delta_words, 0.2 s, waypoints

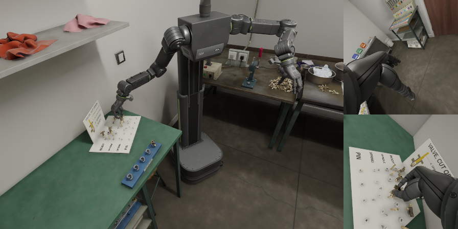R -385 770 936, 6 100 2, -80 6 -59, 2, tips 13 29 104, 13 52 105, 6 37 56, -9 35 50, -18 34 45. L 578 564 862, 0 100 0, -44 0 90, 81, tips 13 10 103, 18 -89 104, 3 -90 105, -11 -90 102, -24 -88 86. Base. Camera 880, -4 64 77, 100 6 0

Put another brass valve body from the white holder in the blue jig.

R right 42 down 5 near 63 cw 14 tipright 2 close 2t501506498i501494498m500500500r500500500l500500499 L right 0 B500500500
